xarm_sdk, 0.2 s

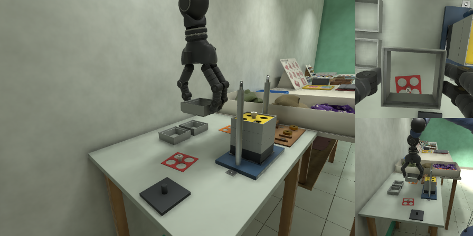R 775 -228 168, -3 -10 -99, -90 44 -2, 85, tips 0 -56 177, 15 52 178, -15 51 178. Camera 657 305 286, 34 -90 -29, -94 -33 -6
arm.set_servo_cartesian([775.2, -228.0, 167.5, -179.1, -5.9, -116.5])
arm.set_gripper_position(477)
arm.move_thumb(0.0, -56.4, 176.6)
arm.move_index(15.2, 51.5, 178.1)
arm.move_middle(-15.2, 51.4, 177.9)

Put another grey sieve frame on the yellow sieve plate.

arm.set_servo_cartesian([728.4, -241.0, 184.1, -180.3, -6.3, -117.2])
arm.set_gripper_position(394)
arm.move_thumb(0.0, -47.5, 176.0)
arm.move_index(15.2, 44.0, 177.5)
arm.move_middle(-15.2, 43.7, 177.3)
